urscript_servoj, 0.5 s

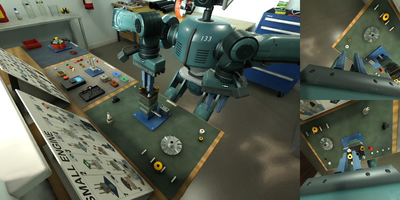R joints 110 6 -88 73 -72 100 -105, 465 25 207, 0 0 -100, -11 -99 0, 15. L joints 137 55 -120 114 -63 90 80, 386 248 188, -1 0 -100, 47 -88 -1, 25. Torso joints 263. Base. Camera 791 319 528, -56 -49 -67, -67 74 2
servoj([1.9121, 0.1094, -1.5335, 1.2810, -1.2618, 1.7390, -1.8240]) # right
rq_move(221) # right
servoj([2.3929, 0.9568, -2.0964, 1.9906, -1.0930, 1.5660, 1.3934]) # left
rq_move(198) # left
set_torso([0.263])
set_base([0.000, 0.000, 0.0000])

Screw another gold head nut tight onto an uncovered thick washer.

servoj([1.8896, 0.1107, -1.5433, 1.3085, -1.2757, 1.7120, -1.8048]) # right
rq_move(234) # right
servoj([2.3930, 0.9578, -2.0966, 1.9912, -1.0932, 1.5657, 1.3932]) # left
